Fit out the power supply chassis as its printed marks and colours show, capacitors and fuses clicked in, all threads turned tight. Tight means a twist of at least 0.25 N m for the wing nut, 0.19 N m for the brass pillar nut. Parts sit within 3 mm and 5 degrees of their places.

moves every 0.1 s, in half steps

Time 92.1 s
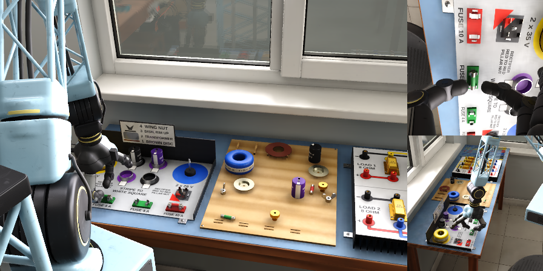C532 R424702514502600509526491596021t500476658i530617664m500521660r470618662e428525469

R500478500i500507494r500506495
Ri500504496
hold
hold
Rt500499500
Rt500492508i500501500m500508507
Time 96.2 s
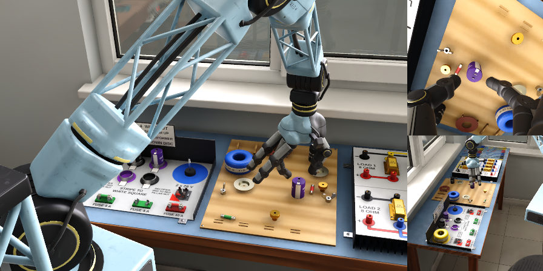C532 R557689509500600499401500483046t500462676i530622659m500530677r470622659e518542434

Rt500502500m500504500
Rm500502500
hold
R500512500500502500500
R500530500500504500500
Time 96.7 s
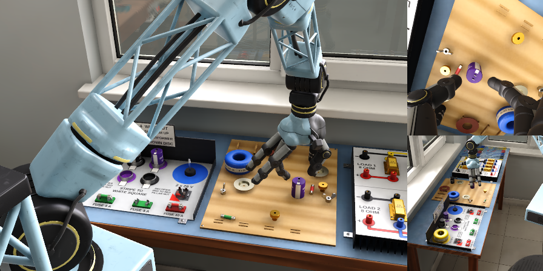C532 R557691509500600499401500484047t500463676i530625657m500534678r470625657e518542434

R500540500500504500500
R500538500
R498526500
hold
hold
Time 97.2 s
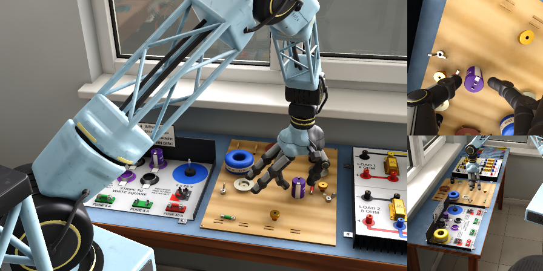C532 R557698509500600499401500485047t500463676i530625657m500534678r470625657e521547437

R500498498
hold
Rt500504500m500497500
Rt500507500m500493500
Rt500510500m500490500
Rt500512500m500489500
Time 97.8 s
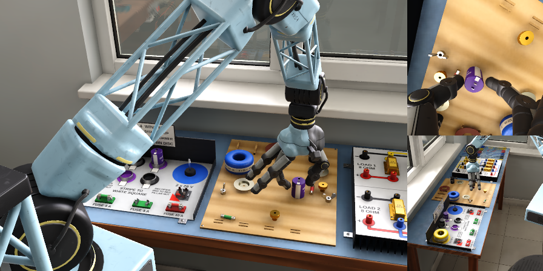C532 R557698509500600499401500485036t500469676i530625657m500528678r470625657e521546437

Rt500505499i500498501m500492498r500499501
Rt500517494i500494505m500473489r500494505
Rt500530485i500493506m500453473r500493506
Rt500537481i500492506m500447466r500492506
R498482502i500492506r500492506
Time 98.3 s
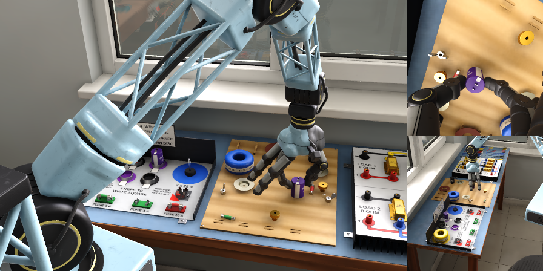C532 R557698509500600499401500485028t500474675i530618662m500525677r470618662e521546437

R494460501t500537481i500492506m500445465r500492506
R465450508i500492505r500492505
R425452519t500534484i500492505m500448469r500492505
R396468530t500536482i500492505m500445466r500492505
R382486530t500537481i500492505m500445465r500492505
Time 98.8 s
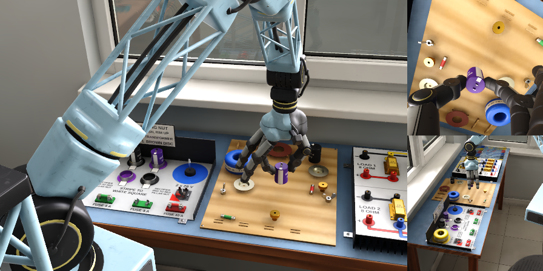C532 R542687513501600500401500485027t500474675i530606670m500525677r470606670e511537438

R378498530i500492504r500492505
R377500532i500492504r500493504
R377498532
R377500532
R377498532
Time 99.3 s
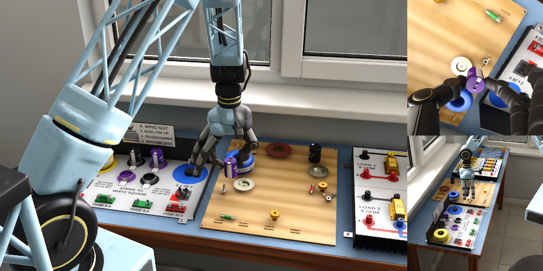C532 R509687521501600500401501486027t500474675i530596676m500525677r470597676e496530448

R378500530
R377500532
R377500532
R377498532
R378498530
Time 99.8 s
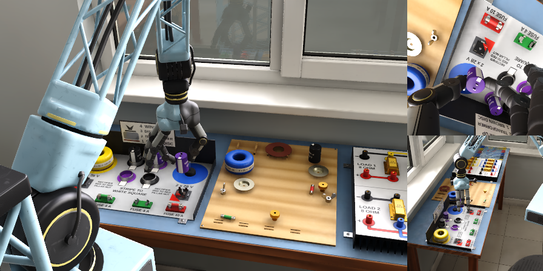C532 R475687529501600500401501486027t500474675i530596676m500525677r470597676e479528458

R378500530e435498539
R378500530
R382504530
R390510527
R417522520
